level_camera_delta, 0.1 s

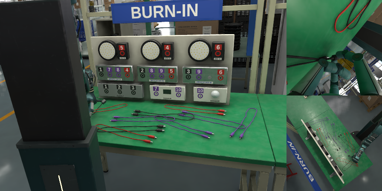R -365 634 1235, -14 71 -69, -13 -70 -70, 23, tips 0 30 106, 12 7 149, -13 8 150. Base. Camera 676, -3 39 92, 100 7 0

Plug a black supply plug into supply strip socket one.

R500492500499500500485t500500500i479488486m520488486 B500500500
